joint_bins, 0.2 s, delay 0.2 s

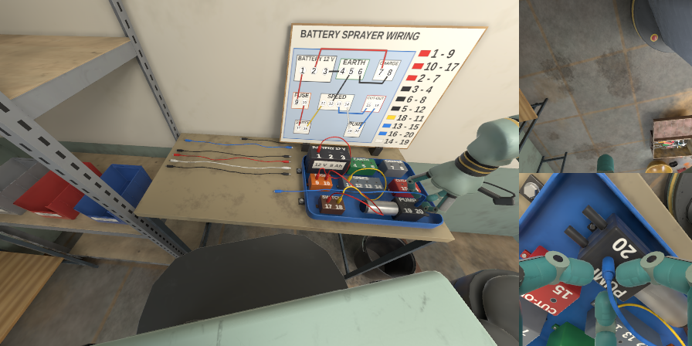R joints 85 101 -86 117 -123 106 72, 276 -534 83, 0 0 -100, 0 100 0, 20, tips 0 -19 133, 15 9 132, -15 9 132. L joints 167 79 -117 129 -120 164 -107, 220 382 326, 0 0 -100, 0 -100 0, 142, tips 0 82 147, 71 -41 147, -71 -41 147. Torso joints 350. Base. Head -10 50. Camera 99 -14 530, 63 -11 -77, -17 -99 0

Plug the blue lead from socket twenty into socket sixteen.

127 124 155 116 115 166 96 40 128 128 128 128 128 128 128 127 128 128 128 128 128 128 128 128 255 128 128 128 128 128 128 128 128 128 128 128 128 128 128 128
